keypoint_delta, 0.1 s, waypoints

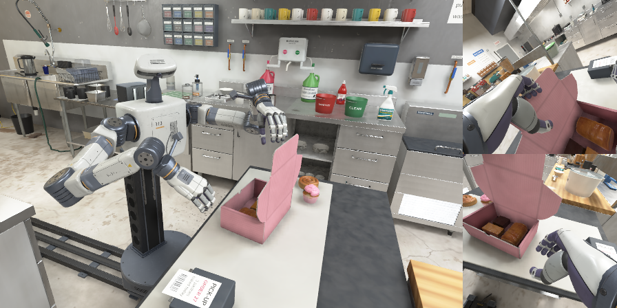R -76 475 753, 20 90 39, 89 0 -45, 36, tips 15 21 124, 21 72 125, 4 72 125, -12 73 122, -27 75 109. L 136 318 882, 8 91 -42, -31 42 85, 66, tips 15 -6 125, 21 -87 125, 4 -87 126, -13 -88 121, -27 -87 110. Camera 1484, 1 39 92, 100 -3 0

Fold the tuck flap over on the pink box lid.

R511503511505500498497500502t500500500i500500500m500500499r500500500l500500500 L496473502484499488513492494t500500500i500500500m500500500r500500500l499496499
